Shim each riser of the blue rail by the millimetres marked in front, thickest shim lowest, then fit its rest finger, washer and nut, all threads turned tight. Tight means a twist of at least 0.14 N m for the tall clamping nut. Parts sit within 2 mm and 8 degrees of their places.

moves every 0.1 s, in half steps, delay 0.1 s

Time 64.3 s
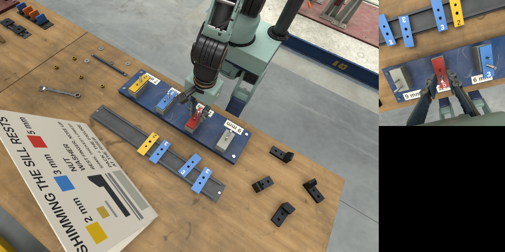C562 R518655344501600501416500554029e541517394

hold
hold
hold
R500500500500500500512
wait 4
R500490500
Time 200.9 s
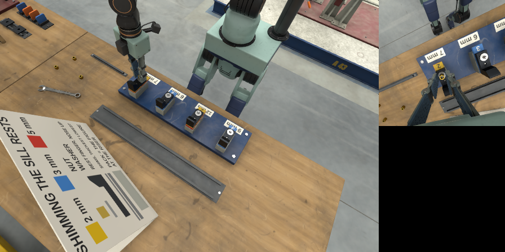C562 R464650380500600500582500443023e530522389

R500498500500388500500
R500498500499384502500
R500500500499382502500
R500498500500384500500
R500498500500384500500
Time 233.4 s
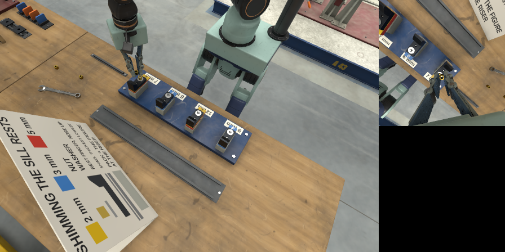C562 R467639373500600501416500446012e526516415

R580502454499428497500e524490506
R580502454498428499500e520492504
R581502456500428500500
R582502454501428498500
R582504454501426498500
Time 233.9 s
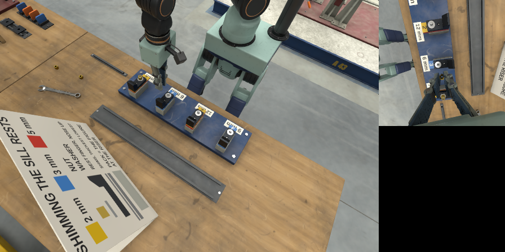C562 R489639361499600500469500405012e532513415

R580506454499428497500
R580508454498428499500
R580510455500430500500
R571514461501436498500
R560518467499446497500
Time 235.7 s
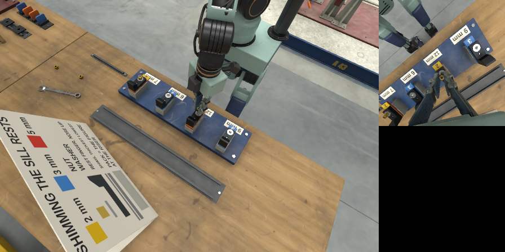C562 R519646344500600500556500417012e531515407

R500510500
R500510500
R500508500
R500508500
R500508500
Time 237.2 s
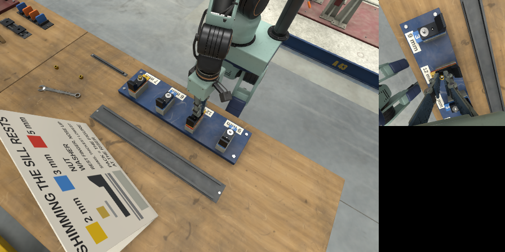C562 R519649344500600500422500437012e537515403

R500502504500620500500
R500502504501622498500
R500502504501622498500
R500502504501622498500
R500502504501620498500
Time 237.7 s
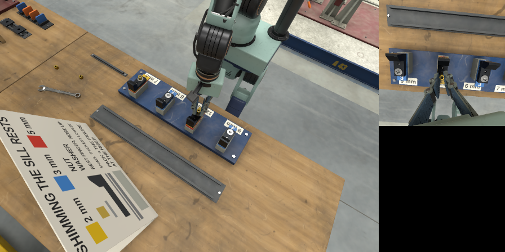C562 R518649344500600500410500543012e541515401

R501502503499620497500
R503502503499622497500
R503502503501622498500
R503502503501622498500
R503502503499622497500
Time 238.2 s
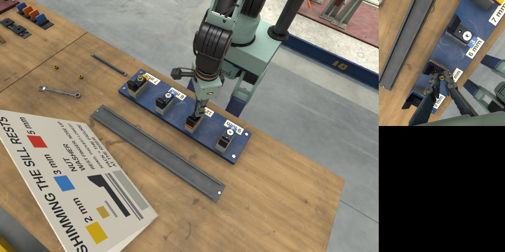C562 R518649344499600500500500600012e545514399

R502502501499620497500
R502502501501620498500
R502502501501622498500
R502502501499620497500
R502502501499620497500
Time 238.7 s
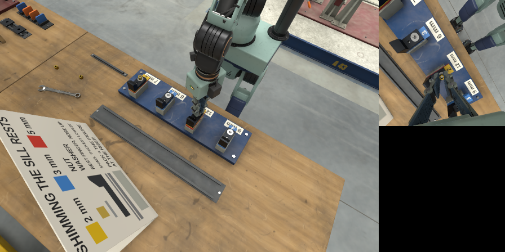C562 R518649345500600500590500543012e549515397

R502502501501612498500
R502502501501570498500
R500502500501526498510
hold
hold
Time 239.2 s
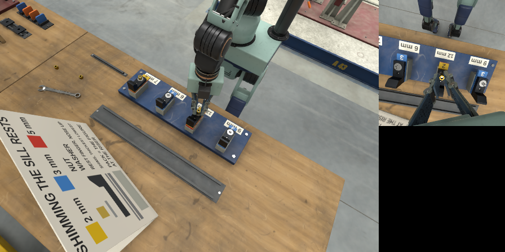C562 R518650345500600500600500490023e550515396

hold
R500500500500490500500
R500500500499450502500
R500498500499408502500
R500498500499388502500
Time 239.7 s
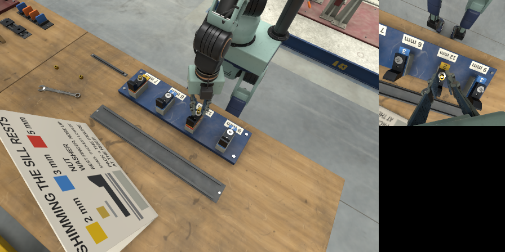C562 R518649345500600500597500526023e549515397

R500498500499384502500
R500500500500384500500
R500500500502384501500
R500500500501384503500
R501498498500384500500
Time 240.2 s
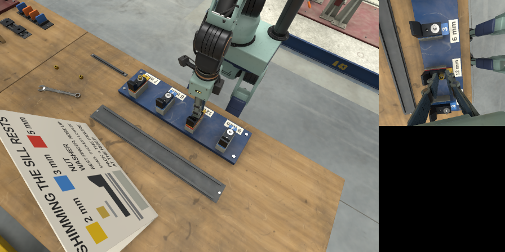C562 R518649345500600500521500598023e546514399

R500498500500384500500
R500500500500384500500
R500500500500384500500
R500498500500384500500
R500498500499384502500
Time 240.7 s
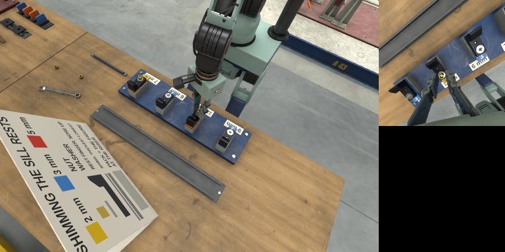C562 R518649345500600500424500565023e542514401

R500498500499384502500
R500500500502384501500
R500500500502382501500
R500500500500384500500
R500500500500382500500
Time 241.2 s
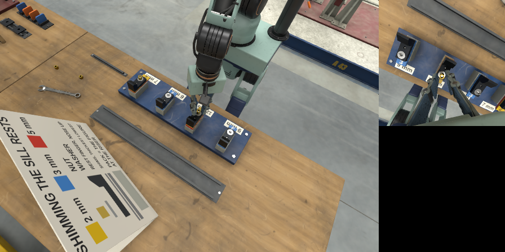C562 R519649344500600500407500462023e539515402

R500500500500384500500e480502511
R500498500499384502500
R499498502499384502500
R500498500502384501500
R500500500502382501500
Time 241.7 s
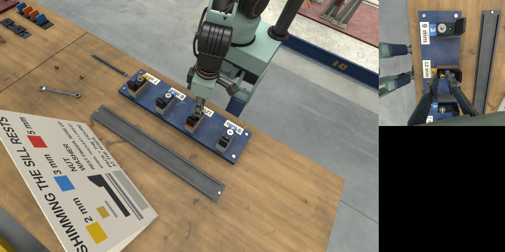C562 R519648345500600500491500400023e534515405

R500500500500392500500
R502500501500434500500
R500500500500476500500
hold
hold
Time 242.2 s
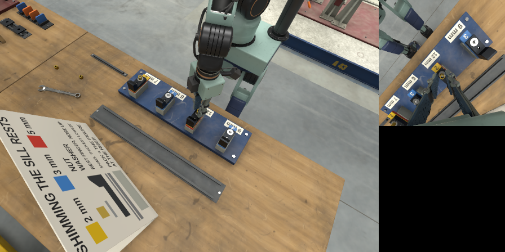C562 R519648344500600500542500409023e532516406

R500500500500502500486
hold
R500500500500500500500
hold
hold
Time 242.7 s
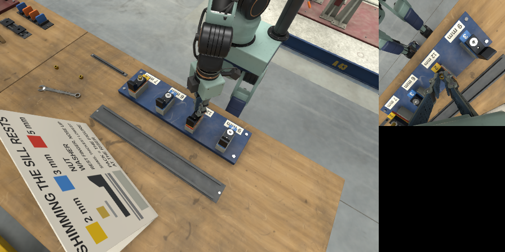C562 R519648344500600500542500409013e532516406

hold
R499500502500508500500
R499500502500548500500
R499500502500592500500
R499500502500614500500
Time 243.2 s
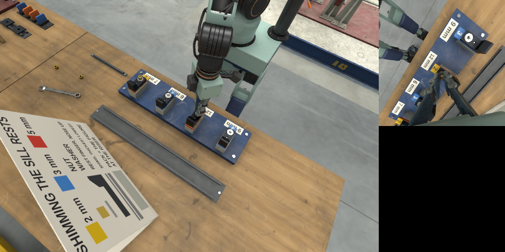C562 R519648344500600500508500400012e534515405

R499500502500616500500
R499500502501618498500
R498500504499618497500
R498500504500620500500
R500500504500620500500
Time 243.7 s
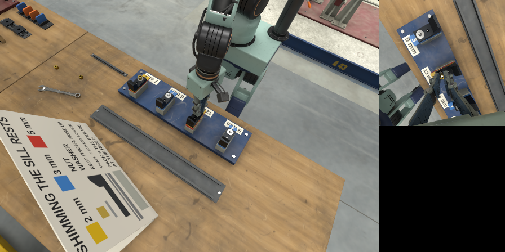C562 R519648344500600499416500446012e538515403

R500500504500618500500
R500500504501618498500
R500500504501618498500
R501500503501618498500
R501500503501620498500
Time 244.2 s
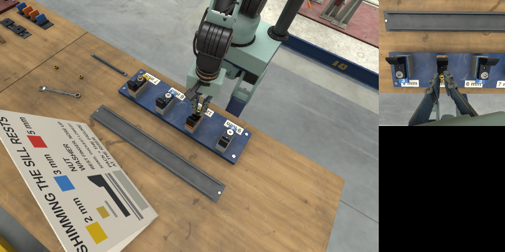C562 R518648344500600500413500549012e542514401

R503500503501620498500
R503500503501618498500
R503500503499618497500
R503500503499616497500
R503500503501620498500
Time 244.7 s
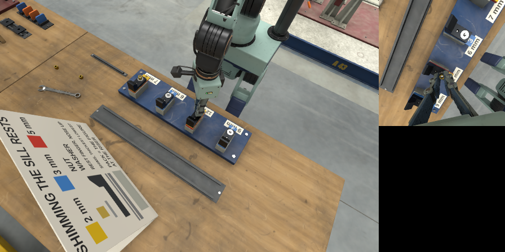C562 R518649344500600500504500600012e545514400

R504500502501618498500
R504500502501616498500
R502500501501618498500
R502500501499620497500
R502500501499620497500
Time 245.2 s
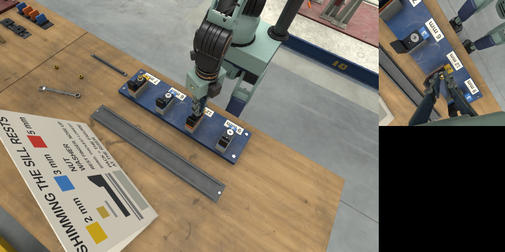C562 R518649345500600500591500541012e549514398

R502500501501608498500
R502500501501568498500
R502500501500524500510
hold
hold
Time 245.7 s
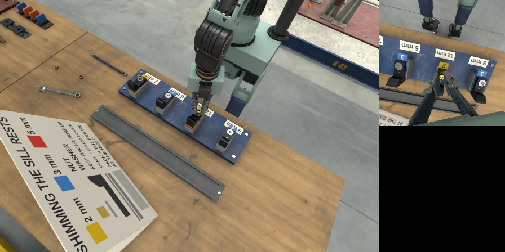C562 R518649345500600500600500491023e551515397

hold
R498500499500492500500
R498500499500452500500
R500500500500408500500
R500498500500386500500
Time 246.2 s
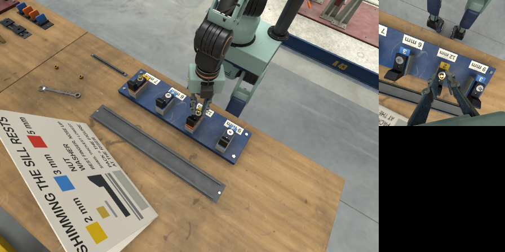C562 R518649345500600500597500526023e549515398

R500498500499384502500
R500500500499384502500
R500500500499382502500
R500500500500382500500
R500500500502384501500
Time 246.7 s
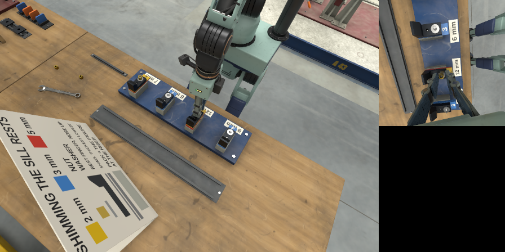C562 R518648345500600500522500598023e546514400

R500500500501384503500
R501500498499382502500
R500500500500384500500
R500500500500384500500
R500500500500382500500
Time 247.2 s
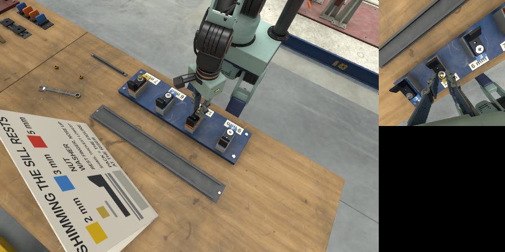C562 R519648345500600500424500564023e543514401

R500500500500384500500
R500500500501384503500
R500500500501384503500e480500507
R500500500500384500500
R497500501500386500500
